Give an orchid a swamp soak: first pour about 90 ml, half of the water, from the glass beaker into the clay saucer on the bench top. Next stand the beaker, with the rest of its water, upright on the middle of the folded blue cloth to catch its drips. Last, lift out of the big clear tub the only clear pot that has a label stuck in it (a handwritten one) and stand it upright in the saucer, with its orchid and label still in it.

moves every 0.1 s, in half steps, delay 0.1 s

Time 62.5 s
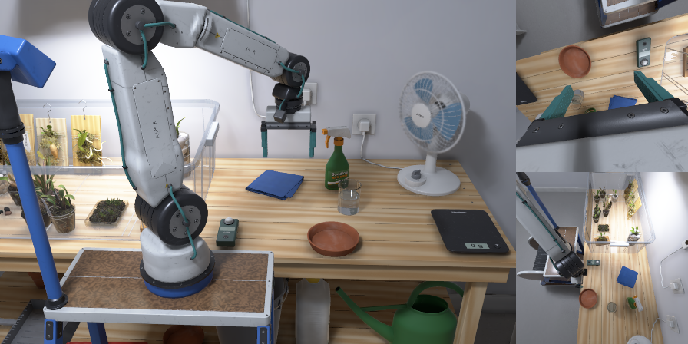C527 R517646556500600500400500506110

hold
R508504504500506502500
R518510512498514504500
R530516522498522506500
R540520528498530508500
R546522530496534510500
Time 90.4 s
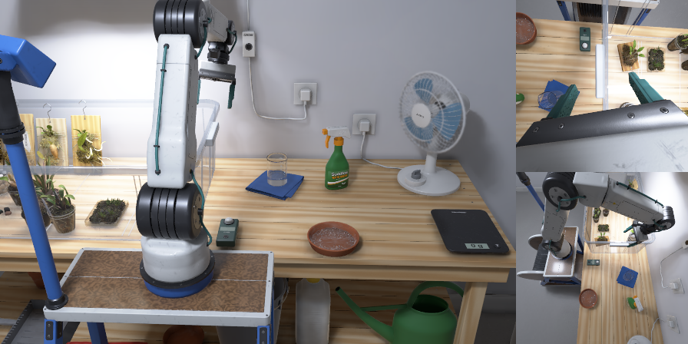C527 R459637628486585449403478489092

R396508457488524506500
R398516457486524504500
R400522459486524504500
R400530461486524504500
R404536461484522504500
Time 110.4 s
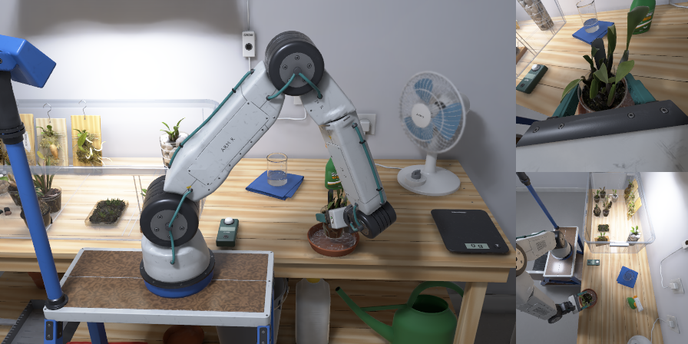C527 R548694560469547583594500535079

hold
hold
hold
hold
hold
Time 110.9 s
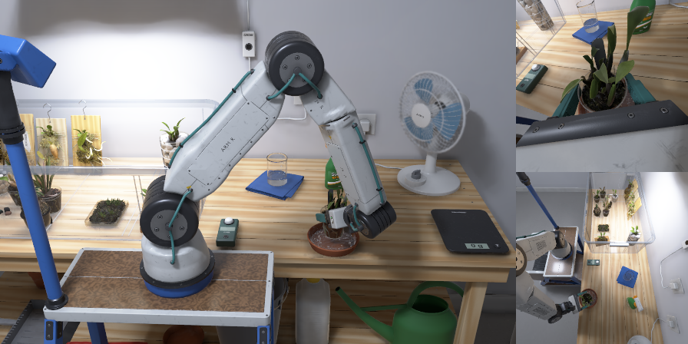C527 R548694560469547583594500535079

hold
hold
R500500500
R500504500
R500508500
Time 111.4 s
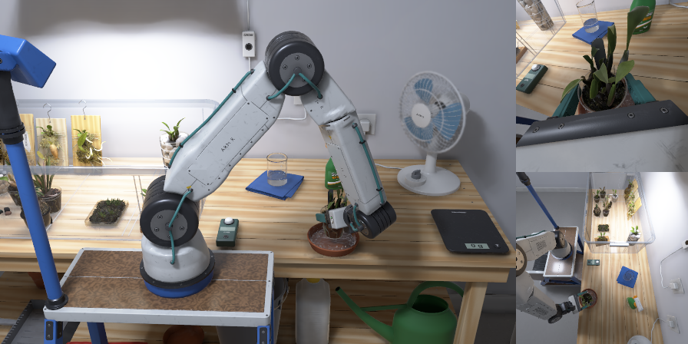C527 R548694560469547583594500535079

R500510500
R500510500
R500510500
R498508500
R498508500
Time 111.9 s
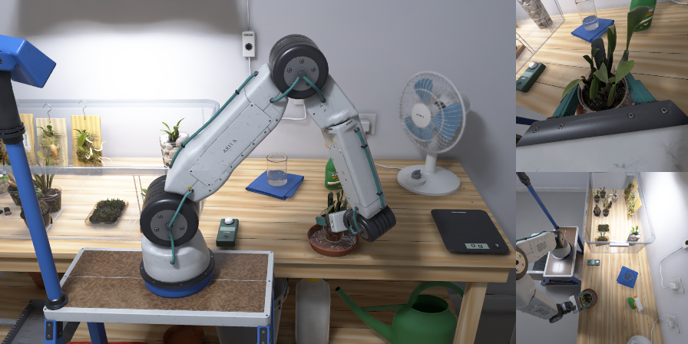C527 R548697560469547583594500535079

R500510498
R500510498
R500510500
R500508500
R500508500
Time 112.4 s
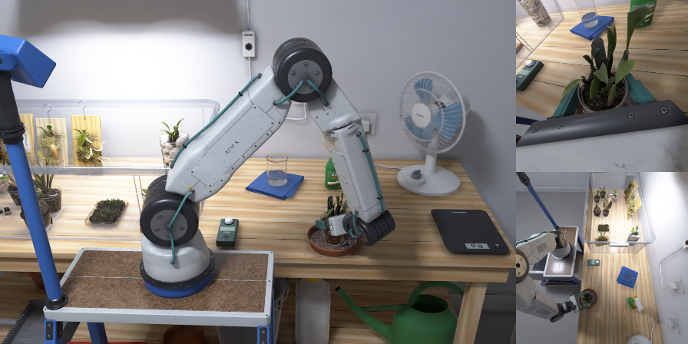C527 R548700560469547583594500535079

R500510500
R500508500
R498498500
hold
hold
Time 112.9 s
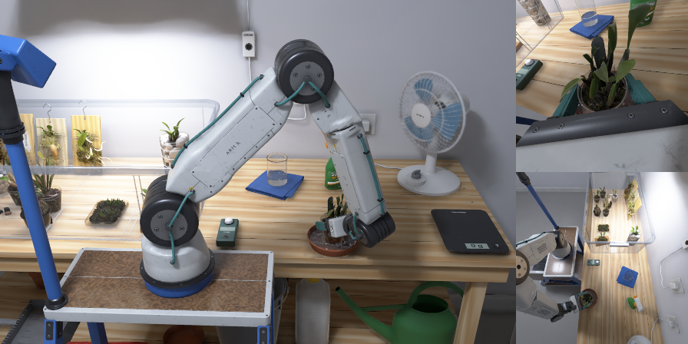C527 R548700560469547583594499535079

hold
hold
hold
hold
hold
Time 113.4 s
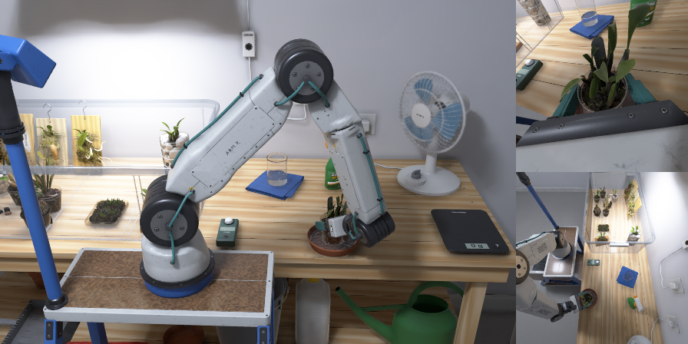C527 R548701560469547583594500535079

hold
hold
hold
hold
hold
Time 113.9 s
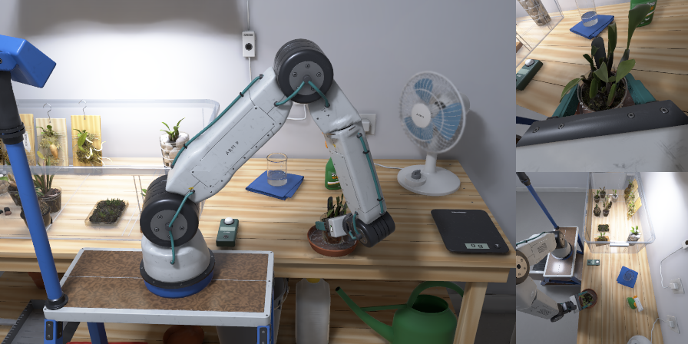C527 R548701560469547583594500535079

hold
hold
hold
hold
hold
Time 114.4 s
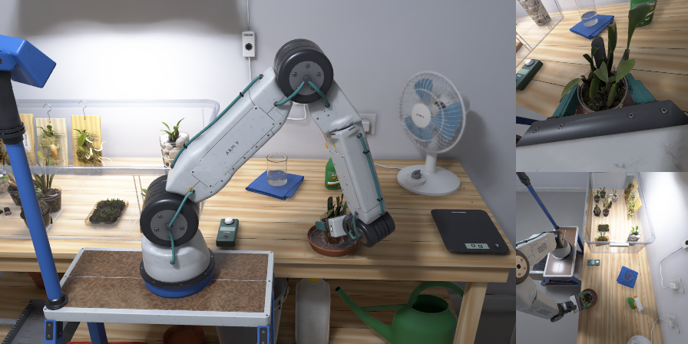C527 R548701560469547583594500535079

hold
hold
hold
hold
R500500500500500500531
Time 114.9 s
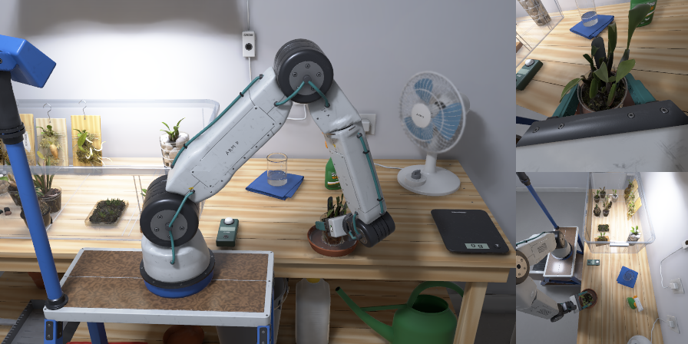C527 R548701560469547583594500535079

hold
hold
hold
hold
hold
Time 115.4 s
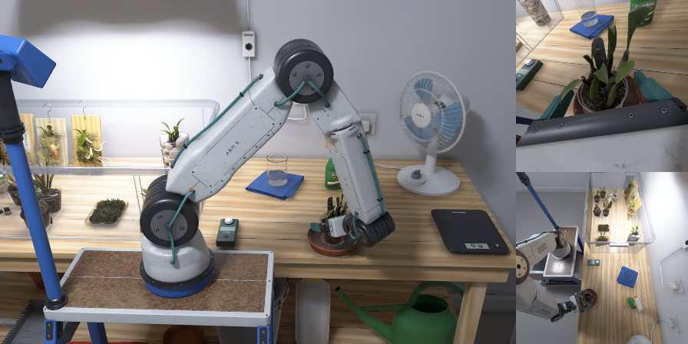C527 R548701560469547583594500535110

hold
hold
hold
hold
R500498498
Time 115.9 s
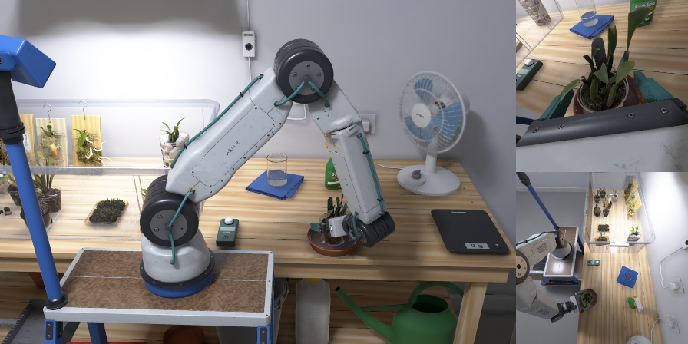C527 R548701560469547583594500535110

R504492486
R510482470
R518472454
R521464446
R521450442
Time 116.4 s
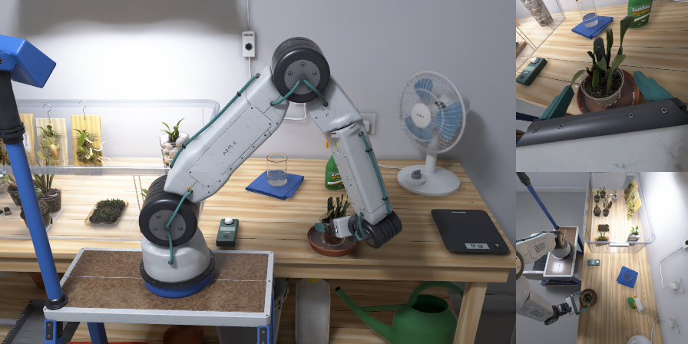C527 R551696552470547583594500535110

R523436442
R521426446
R516420454
R512428464
R508448474
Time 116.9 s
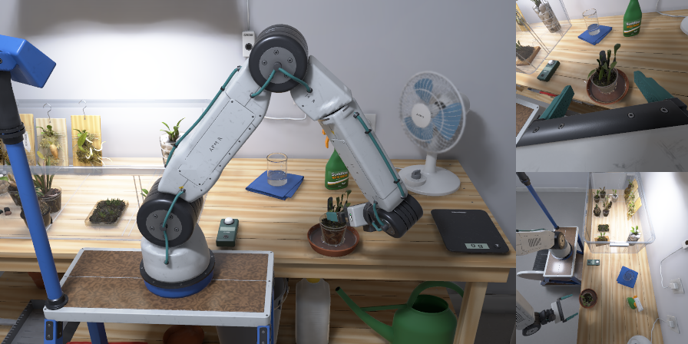C527 R556677537470547583594499535110

R506472488
R502492496
hold
hold
hold
